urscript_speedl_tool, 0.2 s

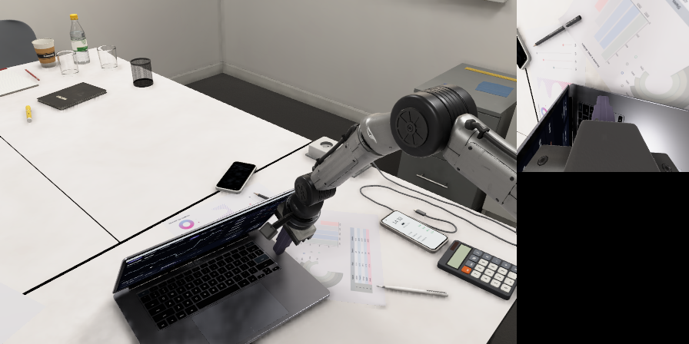R 49 666 750, -22 91 35, 53 42 -74, 0. Camera 694, 0 53 85, 100 -1 0

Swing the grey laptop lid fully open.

speedl(in_tool([-0.001, 0.010, 0.004, -0.44, -0.02, 0.00]), a=5)
rq_move(255)
